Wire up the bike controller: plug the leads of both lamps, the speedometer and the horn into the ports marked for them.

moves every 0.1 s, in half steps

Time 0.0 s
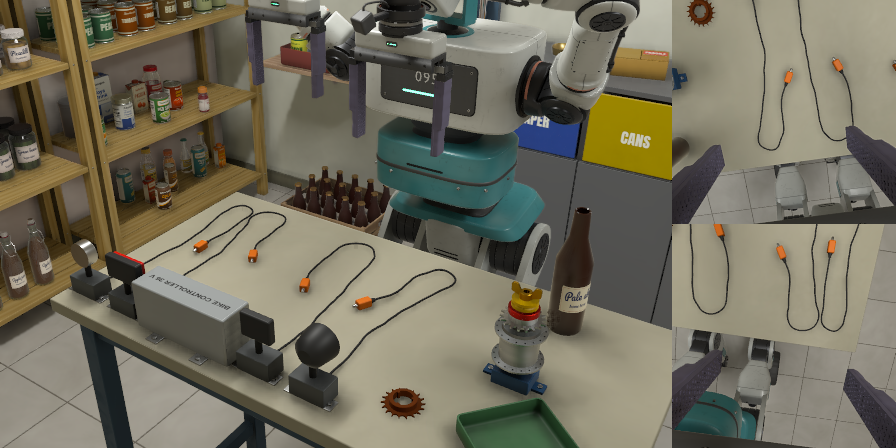C529 R476614585500600500418500557128e450562654 L522614517500600500418500557128e596559521

hold
B498500505
B492500516
B484500532
L504498502 B476499546
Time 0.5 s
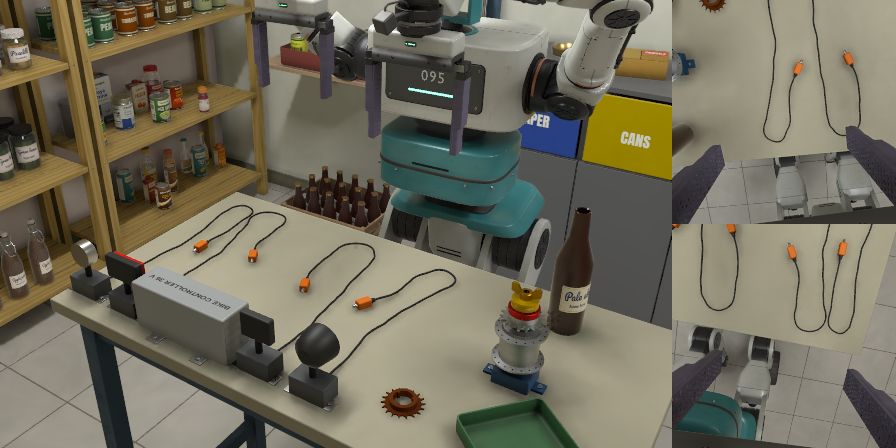C529 R481614583500600500414500551128e451562651 L532614518500600500414500551128e603559526

R503498500 B471498558
B468498565
R502500499 L502500499 B466498568
B466498568
B469498563
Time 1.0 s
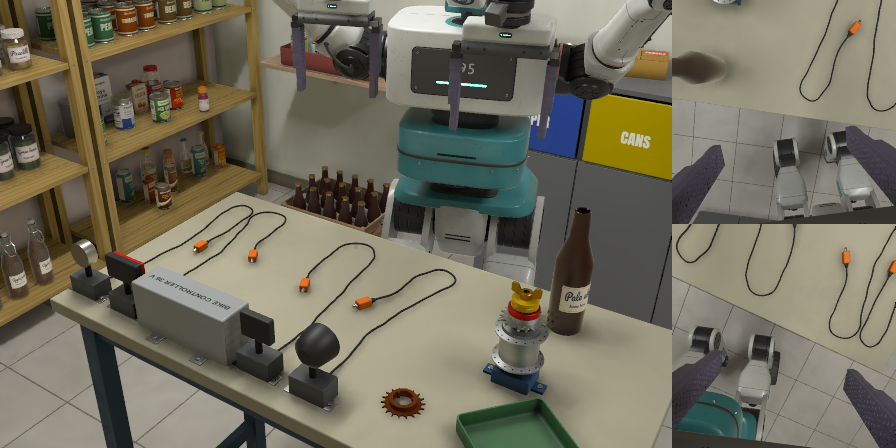C529 R502614580500600500404500528128e455561639 L567613530500600500404500528128e633559553

L498500501 B473498554
R497502499 B479499542
B487500528
L497500499 B495500512
R497500499 L495502498
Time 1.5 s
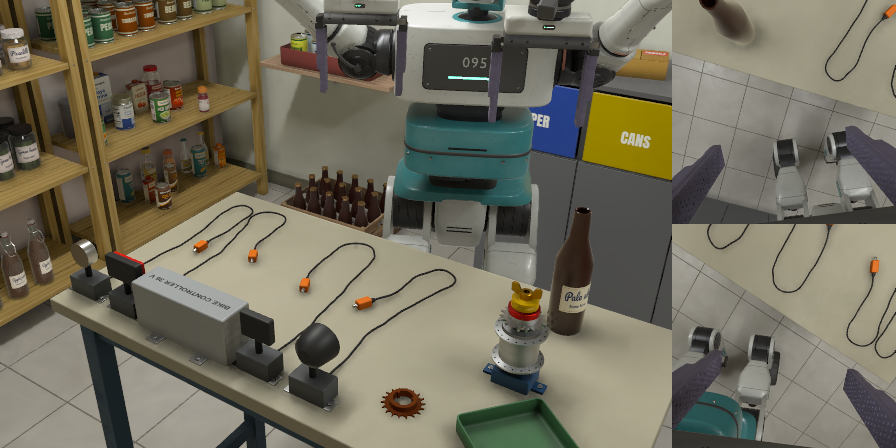C529 R511614580500600500402500517128e458562632 L581613538500600500401500517128e647559572

hold
hold
hold
hold
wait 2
R495498498497502499500
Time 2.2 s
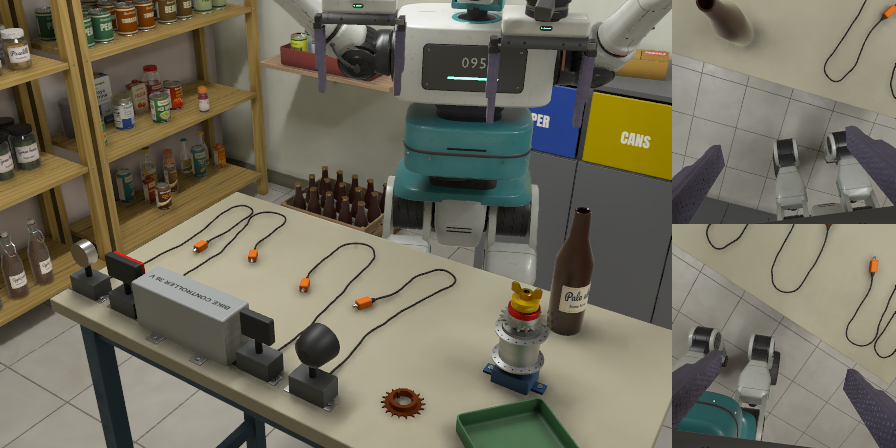C529 R510614580500600500402500518128e458562632 L580614537500600500402500517128e646559572

R485496495495506498500
R474496492495512498500
R459494487491516499500e485512529
R443494484489520498500e481516541
R429496485487524498500e474526545
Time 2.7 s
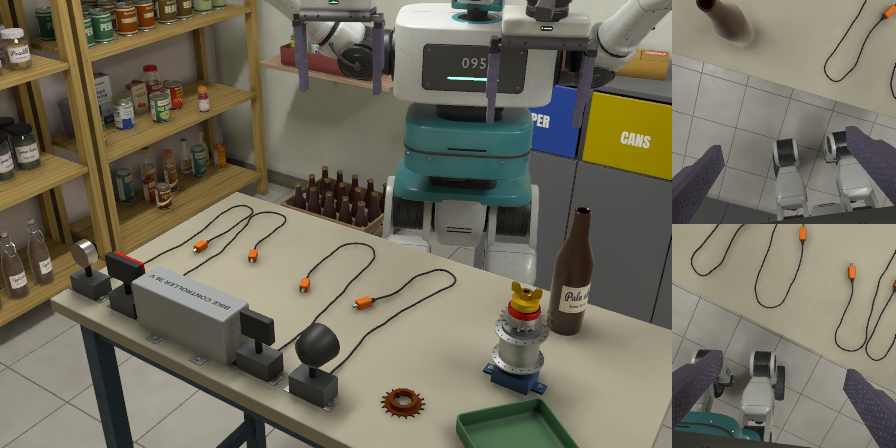C529 R499613577502600491405505531128e453565638 L580614537500600500402500517128e646559572

R417500487487526498500e471534549
R407506490486528496500e469542551
R402512492486530496500e467552552
R399522496486532496500e466562548
R399532497487532494500e467572544
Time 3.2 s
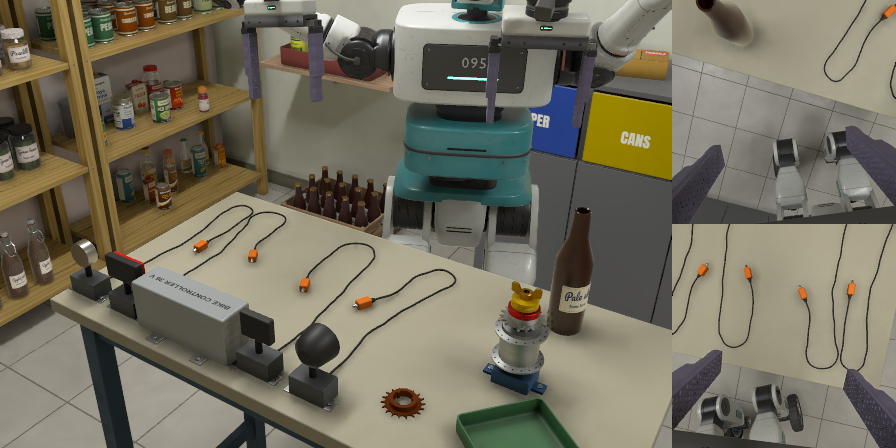C529 R473616575503597478418515555128e445579652 L580614537500600500402500517128e646559572

R406544497489530493500e470578536
R415558494491526493500e473588525
R428568489493522492500e476594515
R445578481495518491500e480596498
R464584470497514491500e483596481
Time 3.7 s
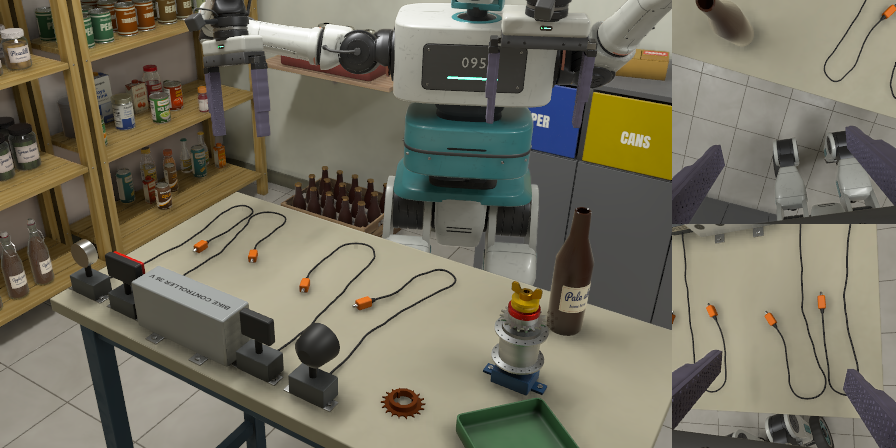C529 R454634572507595470433527569128e437604657 L580614537500600500402500517128e646559572

R482586460498508494500e491592467 Le500500500
R499584454e497584455
R514576449501496504500e500574447
R527568444503492508500e506560432
R536558439501490510500e511554428
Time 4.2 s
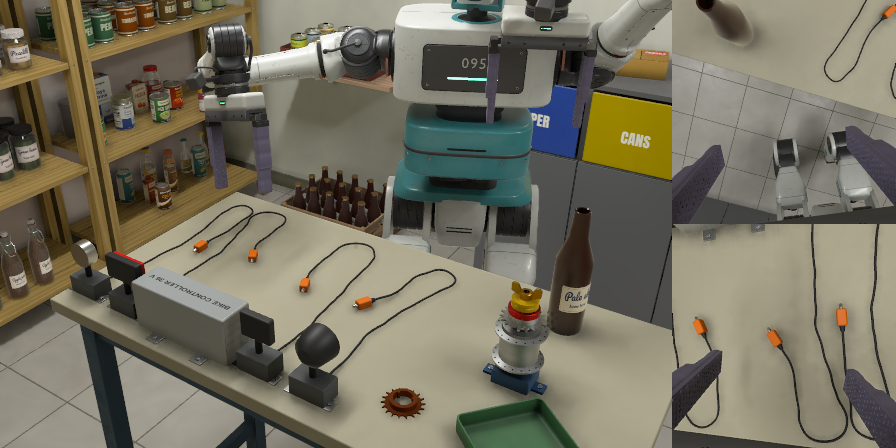C529 R456655558506595471432525568128e437626643 L580614537500600500402500517128e646559572

R545548435498486513500e516544424
R553536435497484516500e518530424
R555524434495484517500e520520425
R556514438494482519500e523514428
R556506442492482520500e525504432
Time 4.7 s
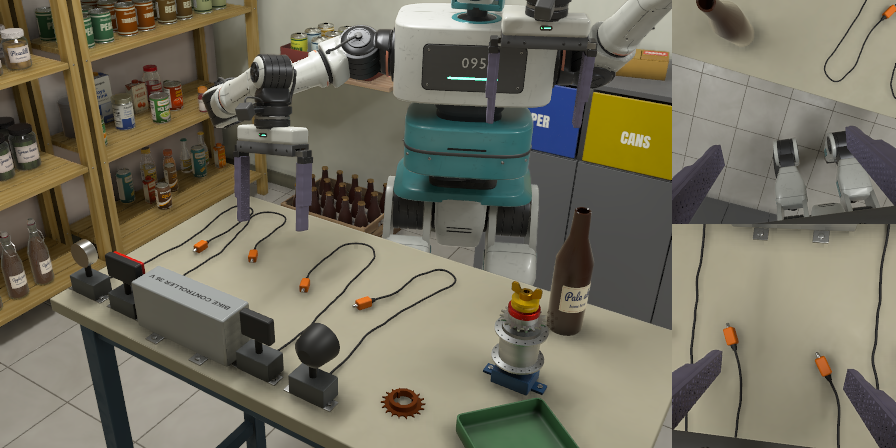C529 R471663540495595468418515556128e442634622 L580613537500600500402500517128e646559572

R553498447492484520500e524496436
R549492453492486520500e522490443
R543490459491486518500e524490449
R537488466493488515500e521492458
R530488472492490513500e517492469
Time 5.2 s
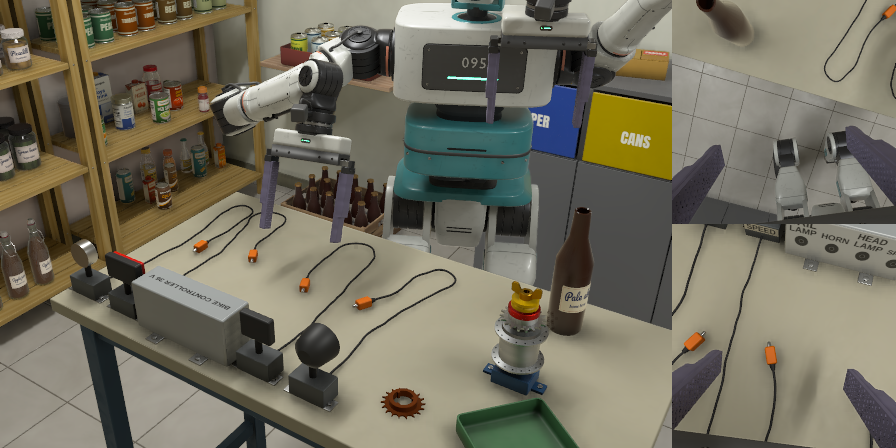C529 R483660528483590460411503545128e449632607 L580614537500600500402500517128e646559572

R524490479493492511500e513490476
R516492486496494508500e507492485
R508496493
R503500497
hold
hold
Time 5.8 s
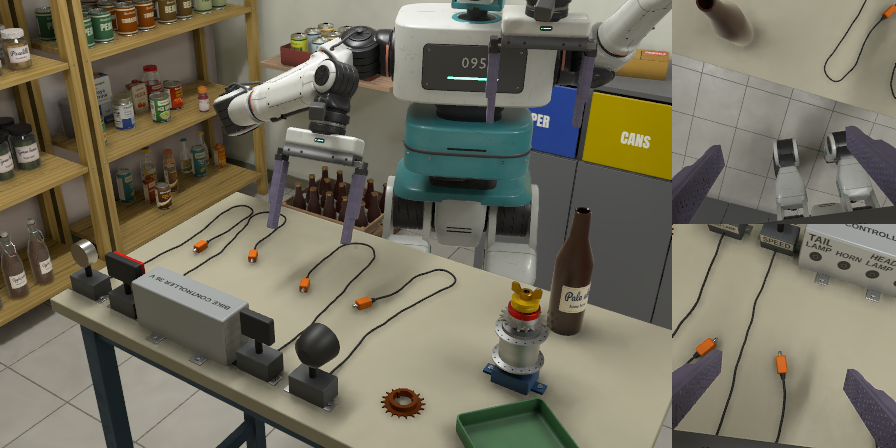C529 R486659526481589458409500541128e451630602 L580614537500600500402500517128e646559572

R500500500500500500460
R497508499500496500460
R496518495500490500460
R495530491504482499460
R495538487506478498460
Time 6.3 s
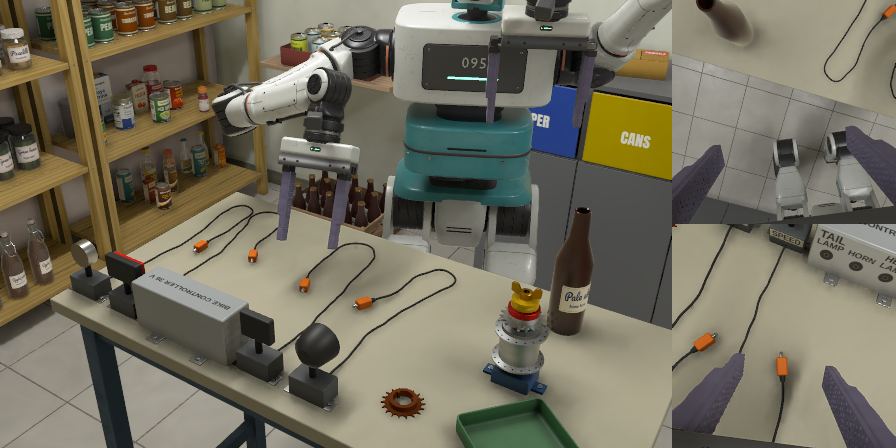C529 R485664524485589458405500532072e450632605 L580614537500600500402500517128e646559572

R495540485504476499460
R493536487504478499467
R495528491504484499500
R498518494502488499500
R499510498
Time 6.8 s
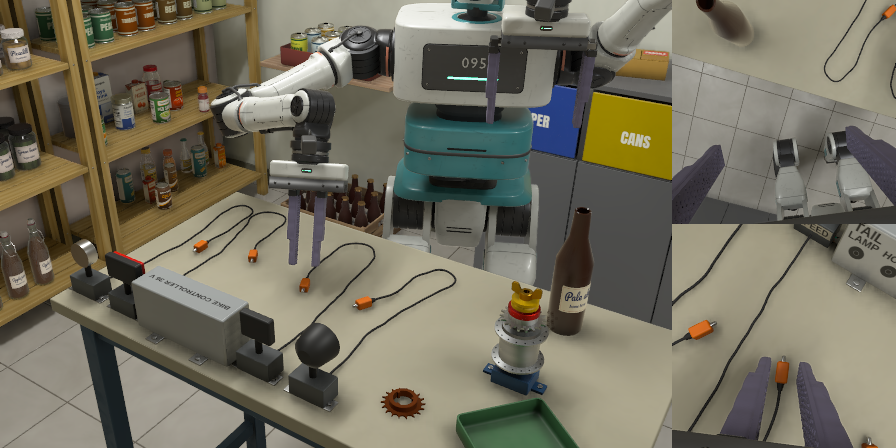C529 R484671521493591459401500517028e448634608 L580614537500600500402500517128e646559572

hold
R500500500
hold
R500502500
R500516500
R500532500
R500540500
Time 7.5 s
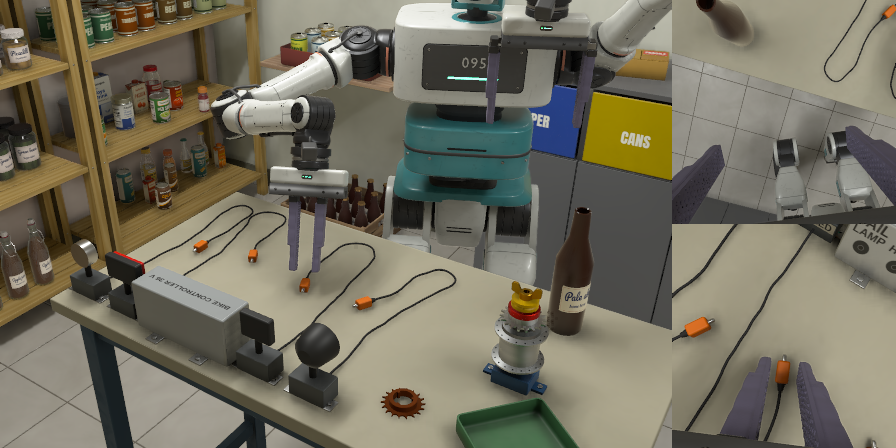C529 R484675521493591459401500517028e448635609 L580614537500600500402500517128e646559572

R500538500
R500530500
R500522500
R500510500
hold
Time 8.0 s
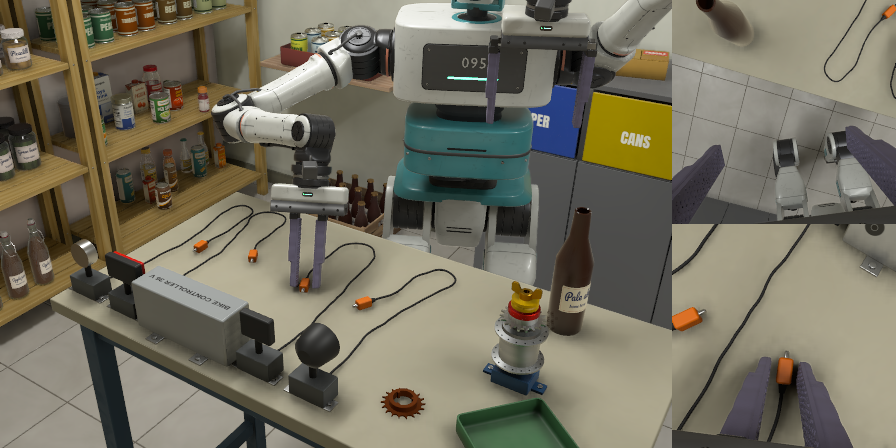C529 R484682521493591459401500517028e448637610 L580614537500600500402500517128e646559572

hold
R500502500
R497504499500500500472
hold
hold
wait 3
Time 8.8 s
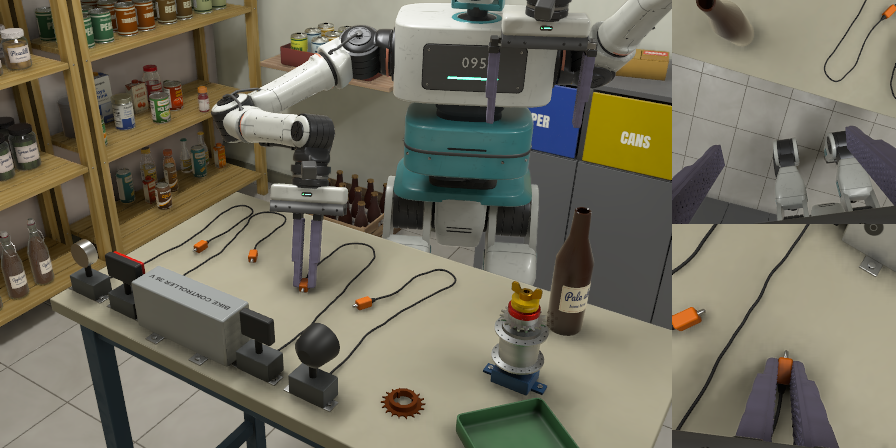C529 R484682521493591458401500517014e448637611 L580614538500600500402500517128e646559572

R499502496
R494492489
R486480479500502500500
R471468466500508500500
R459464455500516500500
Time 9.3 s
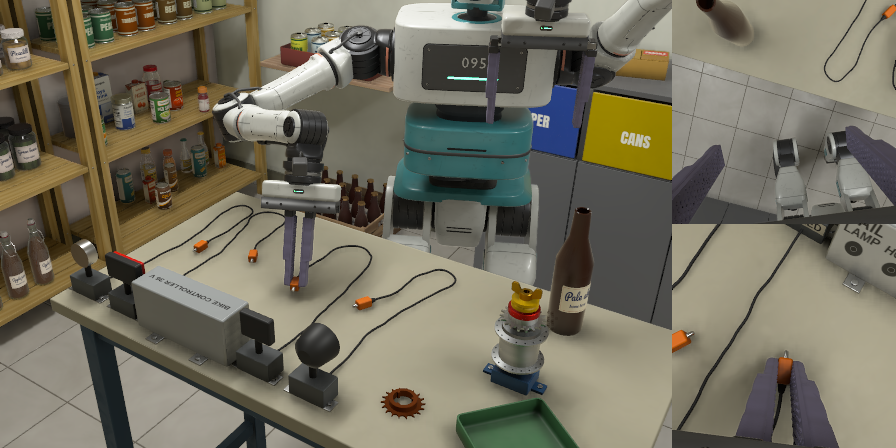C529 R479678516491591459402500521014e449636608 L580614537500600500402500517128e646559572

R452474453498526501500
R448484455498534501500
R440490457498536501500
R434492464500534500500
R425494480500528500500
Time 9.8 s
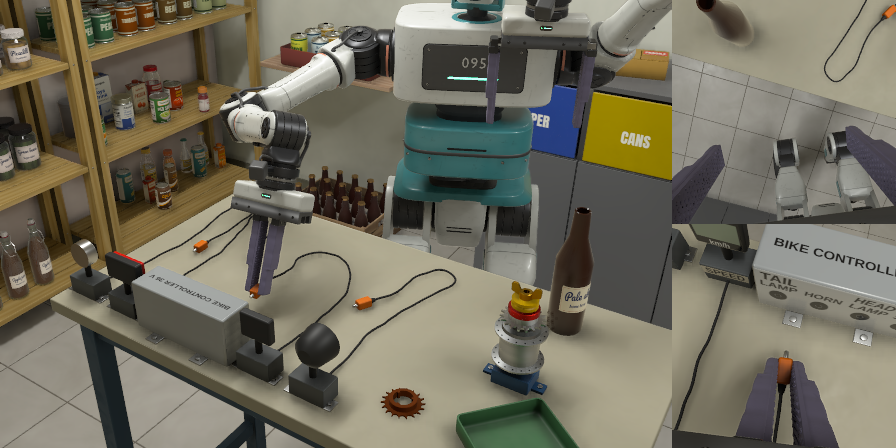C529 R463674505480591464413500549014e454632599 L580614537500600500402500517128e646559572

R416496498498522501500
R415496517499514503500
R420500531
R426502537
R434502534e476504540
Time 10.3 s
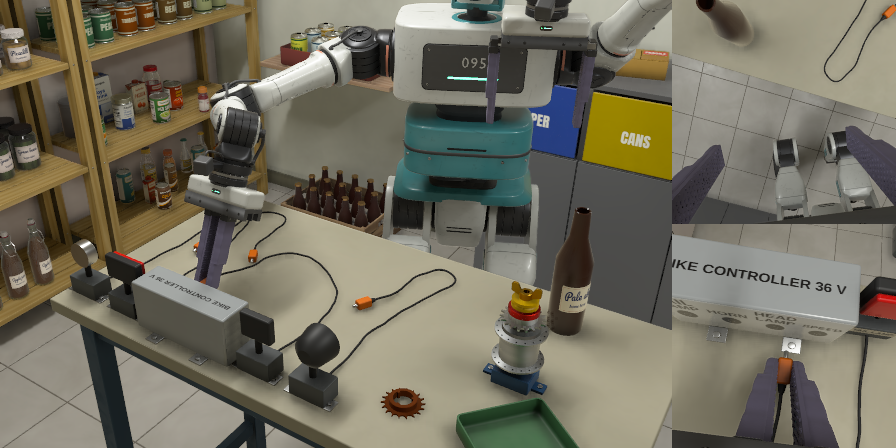C529 R441674511476591465417500556014e449630606 L580614537500600500402500517128e646559572

R449502518
R467506503500502500500
R484504497
hold
hold
hold
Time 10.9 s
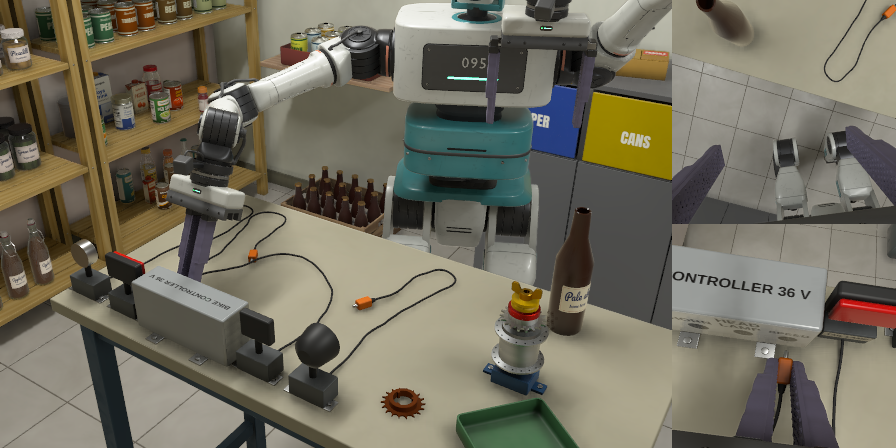C529 R435674512476591465418500557014e447631609 L580614537500600500402500517128e646559572

R495500493
R490498484
R490498482
R491500486
R491500486
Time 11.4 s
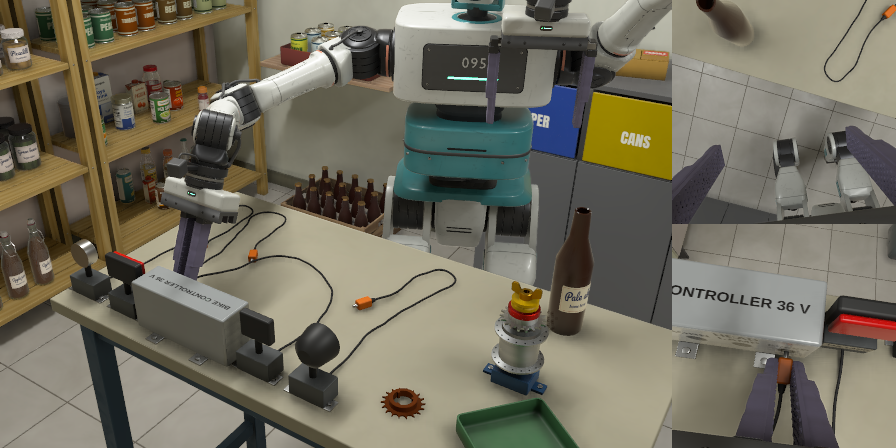C529 R433674509476591466418500557014e449630605 L580614537500600500402500517128e646559572

R488500483
R486500479
R486502479
R486502479
hold
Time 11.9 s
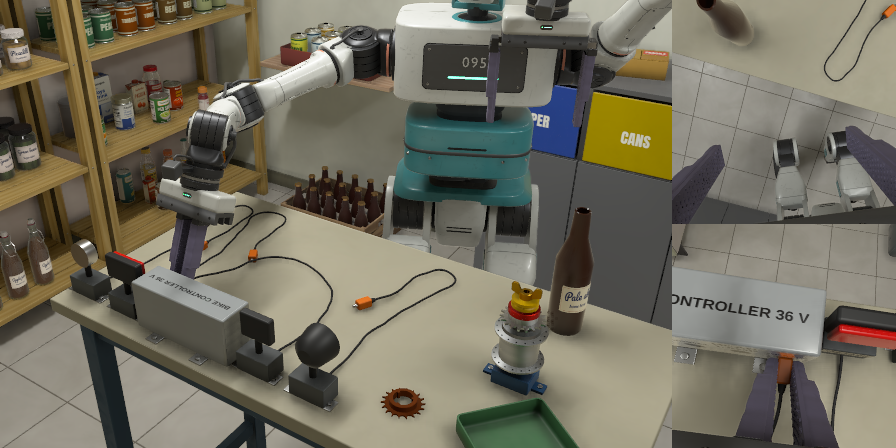C529 R432674508477592468418499557014e450629603 L580613538500600500402500517128e646559572

hold
R495500493
R503500501
hold
R503498501
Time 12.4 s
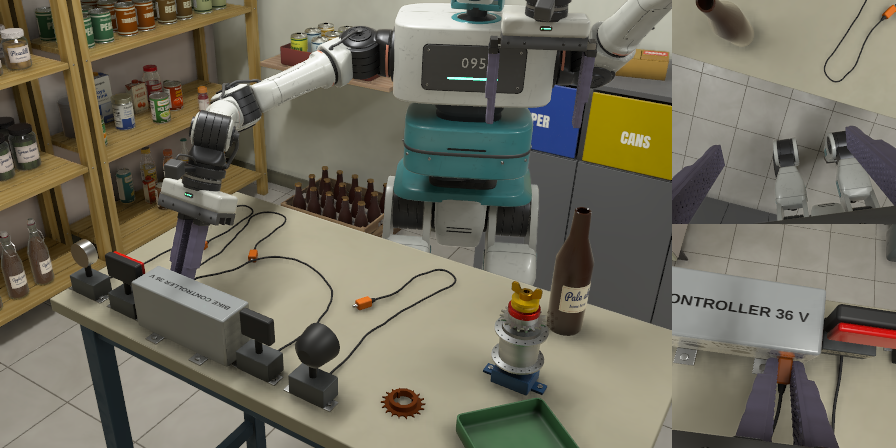C529 R432674508476591466418500557014e449630604 L580614537500600500402500517128e646559572

hold
hold
R502498499500500500515
hold
R501498497
hold
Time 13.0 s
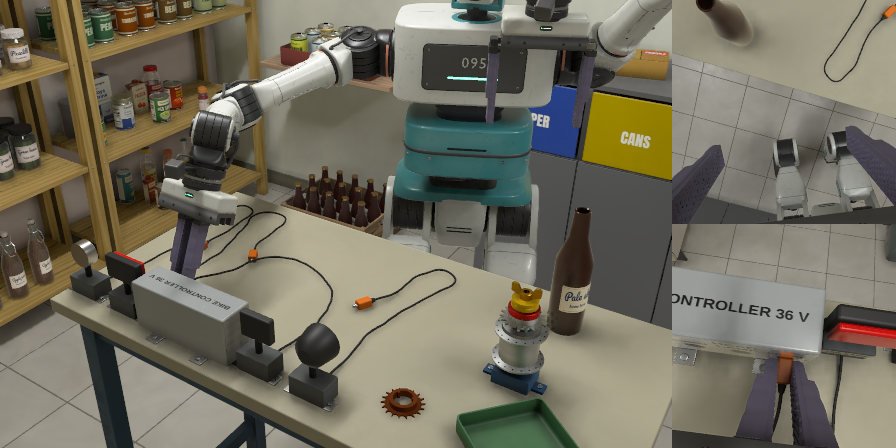C529 R432674508475591466418500557022e449630604 L580614537500600500402500517128e646559572

hold
hold
hold
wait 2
R502484506
R509468514500498500500
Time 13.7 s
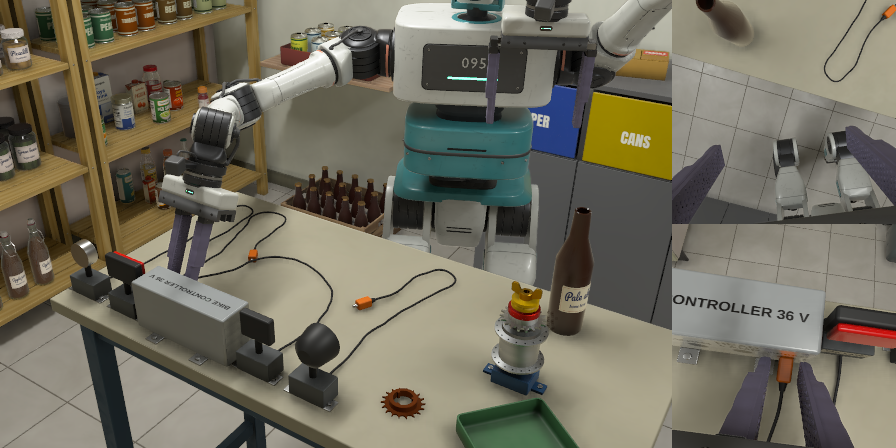C529 R433671508476591465418500557029e449629604 L580614537500600500402500517128e646559572

R522460532500490500500
R533466552500482500500
R546488569499474498500
R556510580501468497500
R560520587502464499500
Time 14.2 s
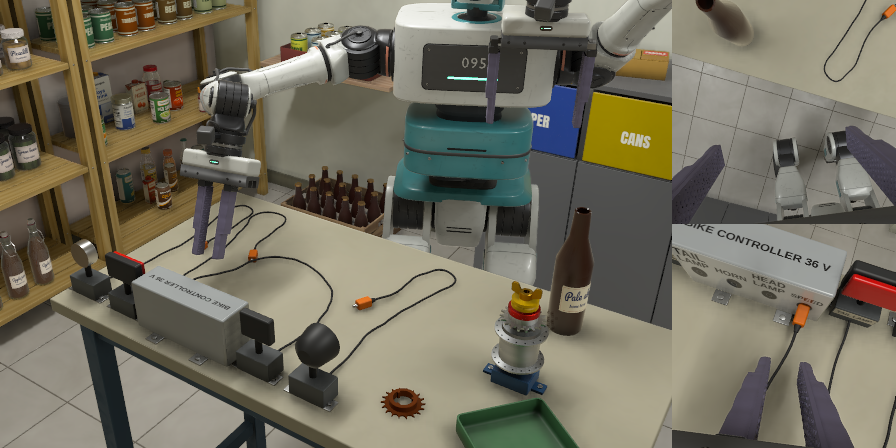C529 R444668525484590460407500538029e441628620 L580614537500600500402500517128e646559572

R562520586502462499500
R559518583502464499500
R553518577501468497500
R542516559501474497500
R529510541501482497500
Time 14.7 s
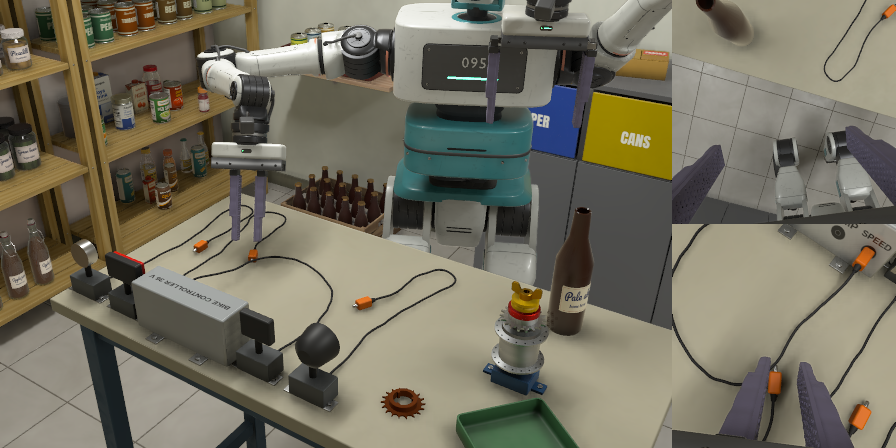C529 R458672545495590457400500510029e436622642 L580614537500600500402500517128e646559572

R516506520
R504502505502498499500
hold
hold
R500514500500496500490
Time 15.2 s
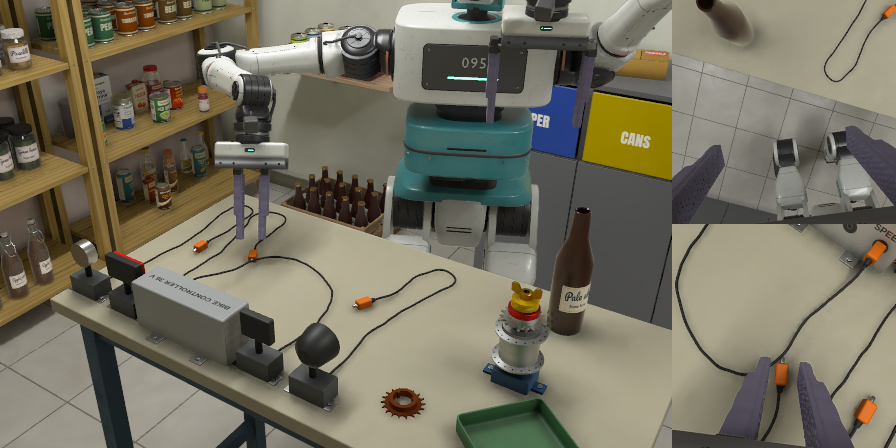C529 R459672546497591458400500507029e436621645 L580614537500600500402500517128e646559572

R500528500500492500500
R500530500500494500500
R501526502
R500522500
R500520500
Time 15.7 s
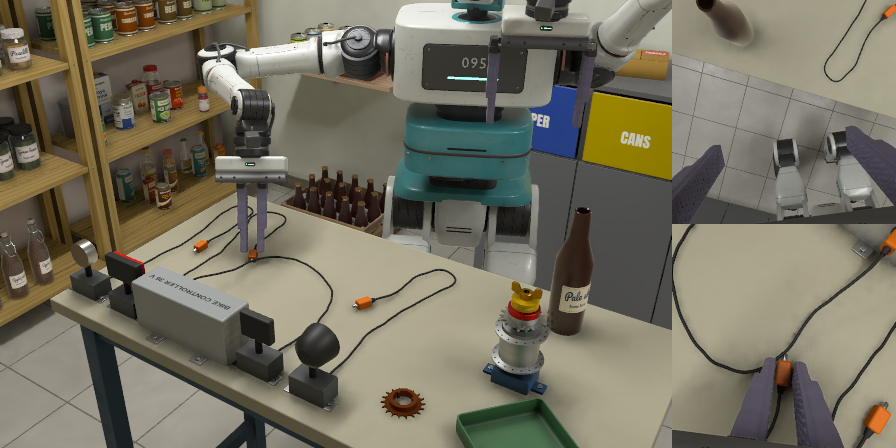C529 R459680546498591458400500504019e436621646 L580614537500600500402500517128e646559572

R500520500
R498518501
R500510500
hold
hold
R500504500500498500481
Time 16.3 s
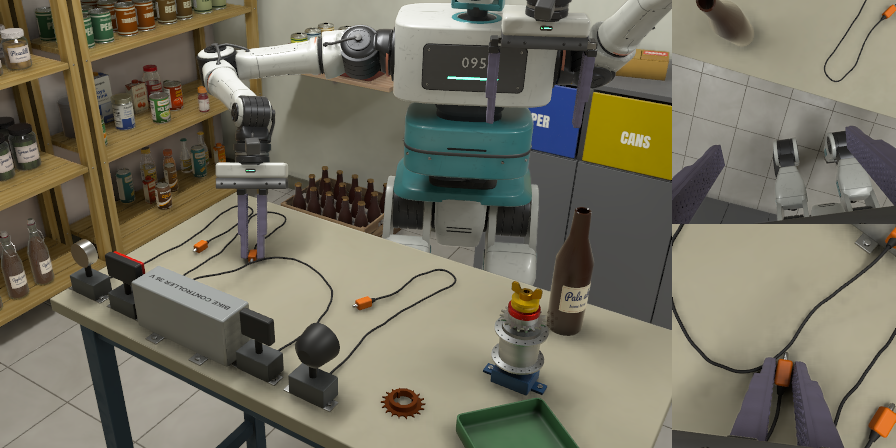C529 R459682546498591458400500504019e436621646 L580614537500600500402500517128e646559572

hold
hold
hold
hold
hold
R498494501
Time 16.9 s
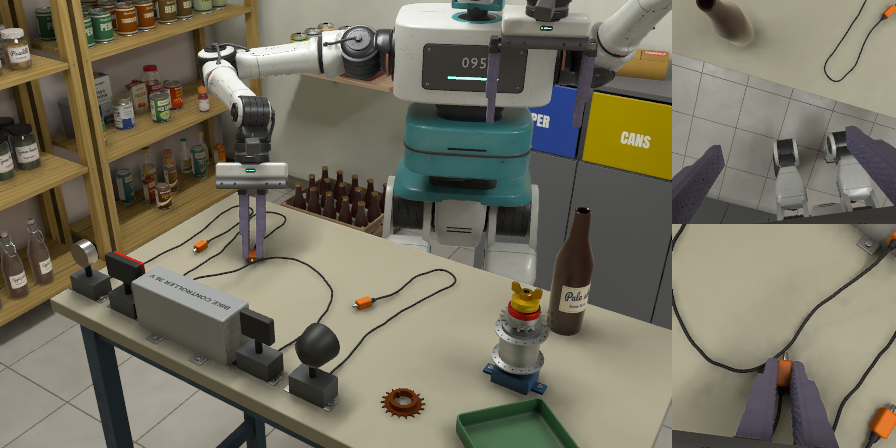C529 R459682546499590457400500503014e436621646 L580614537500600500402500517128e646559572

R498480501
R501458496500502500500
R502440489500504500500
R505440466500510500500
R510458439500520500500
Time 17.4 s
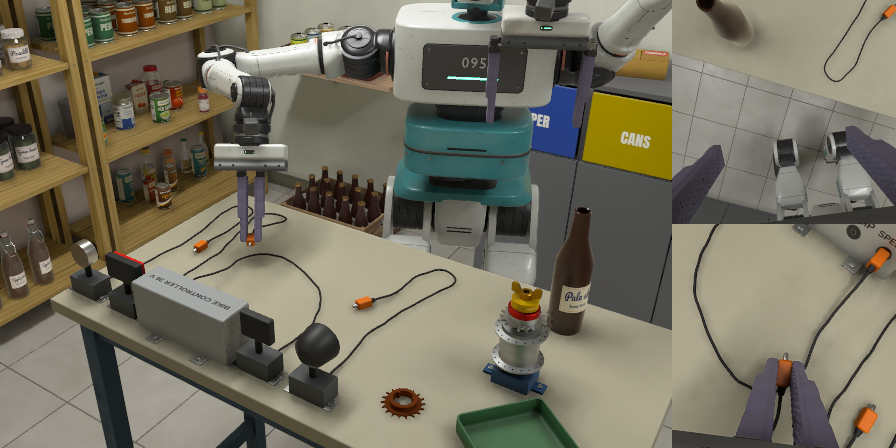C529 R460671543497591458400500507014e436623641 L580614538500600500402500517128e646559572

R514478419500526500500
R516490407500530500500
R515498405498532501500
R515500404499532503500
R515500404498532501500
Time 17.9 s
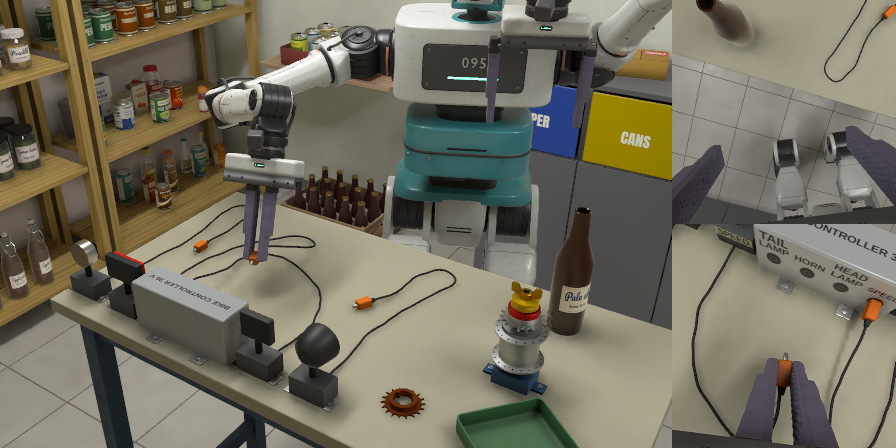C529 R464668519486591461406500534014e446631610 L580614537500600500402500517128e646559572

R515500405498532501500
R512504415498528501500
R506508428496520501500
R498514441496514501500
R490522453498510501500
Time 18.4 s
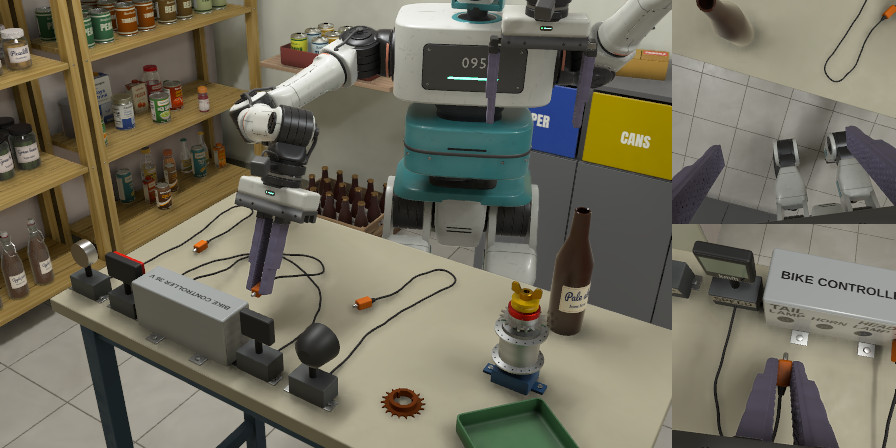C529 R466670497477591465416500555014e461630590 L580614537500600500402500517128e646559572

R488526466
R490520478498502501500
R492512490
hold
hold
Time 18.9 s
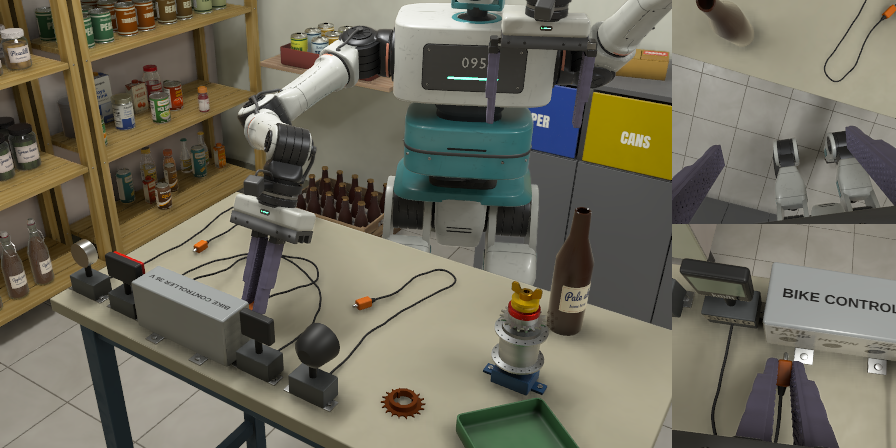C529 R464674492476591465418500557014e465630587 L580614537500600500402500517128e646559572

R500500500
hold
R499500496
R492498490
R490498484
R490498484
